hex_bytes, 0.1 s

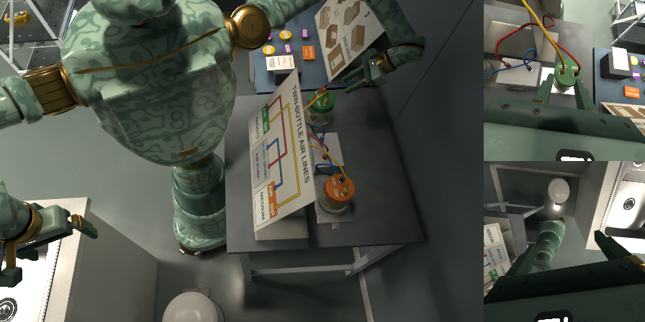R -391 638 155, 0 100 0, -93 0 -36, 110. L 312 857 728, -68 73 2, 4 1 100, 40. Base. Camera 1959, -4 89 46, 100 5 0

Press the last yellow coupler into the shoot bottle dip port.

8008008008008008000008687FF74A7FB76180697B800800800
